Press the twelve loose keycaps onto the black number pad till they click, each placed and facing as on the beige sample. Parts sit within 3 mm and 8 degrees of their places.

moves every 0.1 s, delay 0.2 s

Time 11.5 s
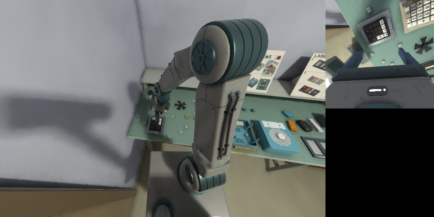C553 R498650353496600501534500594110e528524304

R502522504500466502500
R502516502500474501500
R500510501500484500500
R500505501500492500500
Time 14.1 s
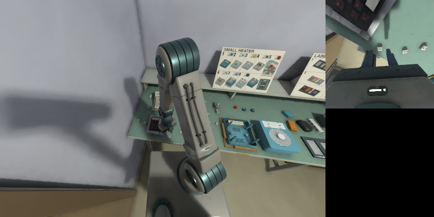C553 R510681332511598484583500556038e509538320

hold
hold
R502508499500500500492
R503516498
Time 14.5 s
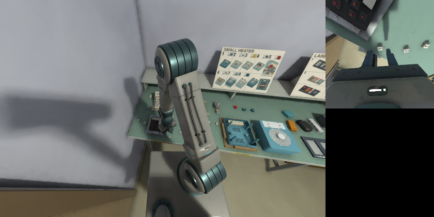C553 R510682331511598484583499555038e509538321

R503518498499499500500
R502515498
R501510498
R501506499
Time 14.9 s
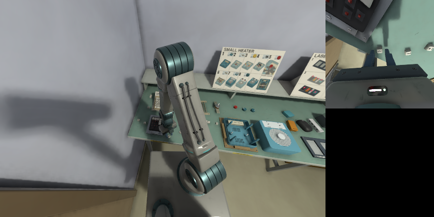C553 R511687331511598483583500555030e508542325

R500504500
R500503501
R500504501
hold
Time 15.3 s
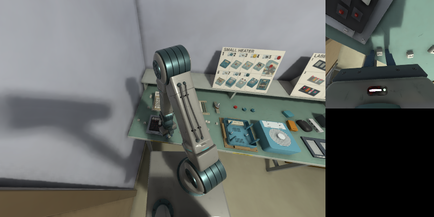C553 R512690330511598483583500556030e507545328

hold
R500501500
R500499500500500500484
R500498500
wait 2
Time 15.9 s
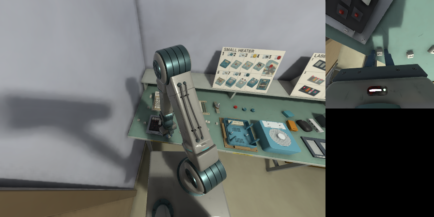C553 R512690330511598483583500556017e507545328

R500500500500500500496
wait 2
R500492502
R498483504500501500500
R495473506500507500500
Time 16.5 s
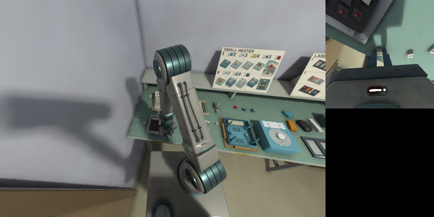C553 R512689330511598483583500556017e507545328

R491468509500514500500
R488471511500523500500
R485479513500532500500
R484488514500538500500e499497494
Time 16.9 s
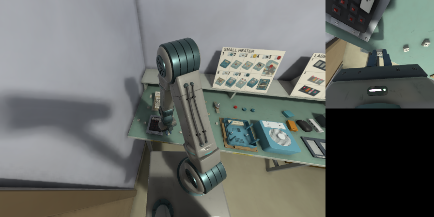C553 R509679333509598482588500547017e511537320

R484495514500541500500e496500499
R484499513500541500500
R485500513500541500500
R484500514501541501500
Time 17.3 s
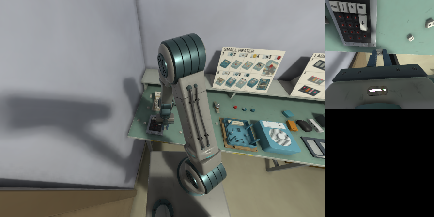C553 R503673339499598480600500495017e511534316

R484500514501542501500
R485500514500542500500
R485500514500541500500
R485500515500541500500
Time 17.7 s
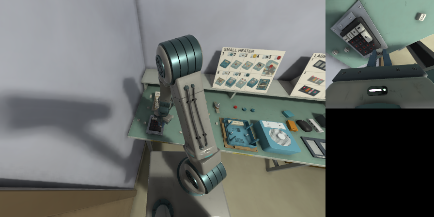C553 R496673344488598485578500438017e510535317

R486501515500541500500
R486504514500538500500
R487506512501534500500
R491506509501525500500
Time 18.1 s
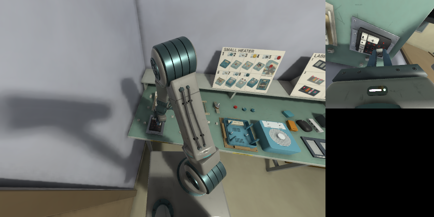C553 R489673350481598494528499404017e506536316

R494505505500515500500
R497503503500507500500
hold
hold
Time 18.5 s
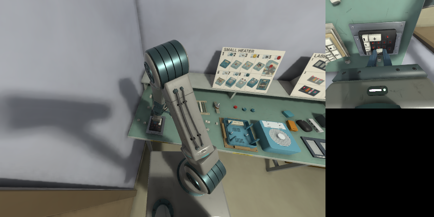C553 R485676354481598502489500401017e502538316

hold
hold
R498505501500501500500
R496510501
R497512501
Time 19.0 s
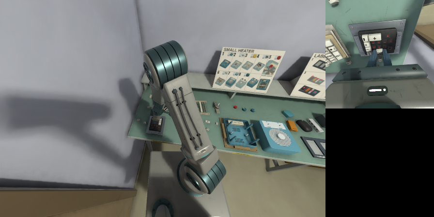C553 R485676355481598502488500401017e502538317

R499511501
R500509500e500506508
R500506500e500504505
R500503500e500502503
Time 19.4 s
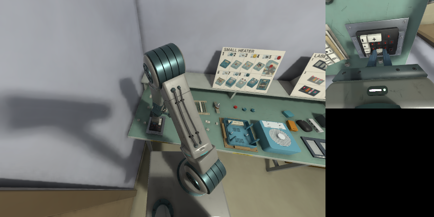C553 R484680355481598503487500401017e501541320

R500501500500500501510e500501501
R500500500500500501506e500501500
hold
R500500500
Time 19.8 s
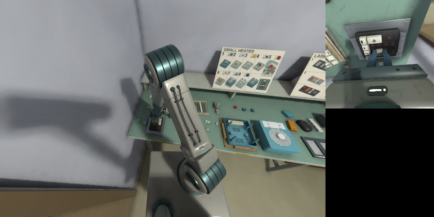C553 R483682355480598503487500401027e501543322

hold
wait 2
R501496500499500494500
R502492499498500488500
R500493498498499486500
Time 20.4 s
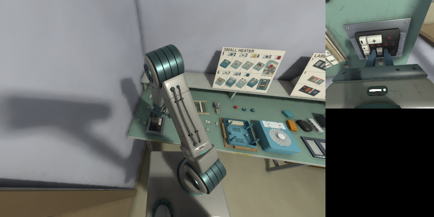C553 R483682355480598503487500401023e501543322

R502497500499500487500
R502499501499500492500
R501500500
hold
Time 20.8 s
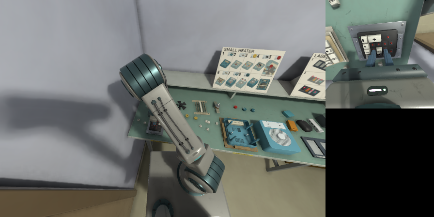C553 R484680355497600500487500401023e486545311

R500500500501500500477
hold
R500500500500500500500
hold
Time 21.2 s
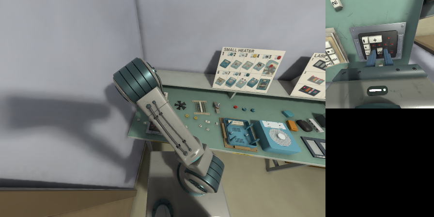C553 R484680355500600500487500401009e484546309

hold
R500502500
R500505500
R500507500
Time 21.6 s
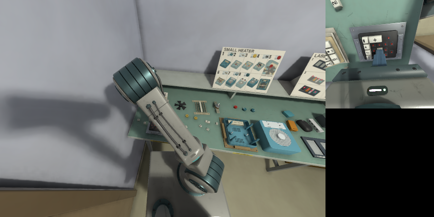C553 R484680355500600500487500401000e484546309

R500508500
hold
hold
hold
